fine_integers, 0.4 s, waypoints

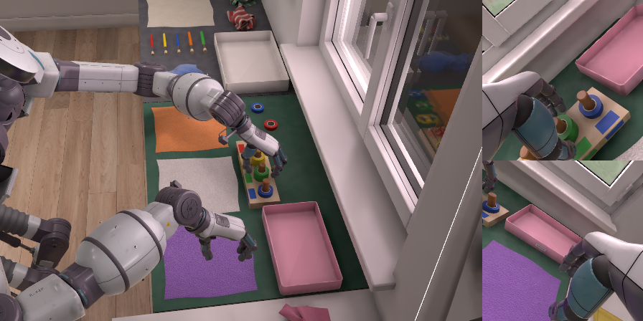R 731 -312 131, 0 0 -100, 99 11 0, 62, tips 21 17 153, 30 99 154, 6 99 155. L 862 60 63, 1 2 -100, -99 16 -1, 59, tips 21 -18 153, 30 -97 155, 6 -97 155. Base. Camera 675 -1175 1287, 7 72 -69, 100 -6 4
73127,-31152,13130,20977,23356,-40,6233,2134,1652,15333,3004,9917,15441,585,9932,15465,86171,5966,6325,-20201,23759,67,5861,2131,-1804,15324,3022,-9703,15470,553,-9708,15476,0,0,0

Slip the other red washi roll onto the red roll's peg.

73127,-31154,13132,20978,23356,-39,6225,2150,1656,15327,3000,9890,15441,589,9935,15460,86168,5965,7123,-20203,23757,80,6207,2139,-1677,15323,3017,-9821,15467,556,-9904,15471,-2,-2,1
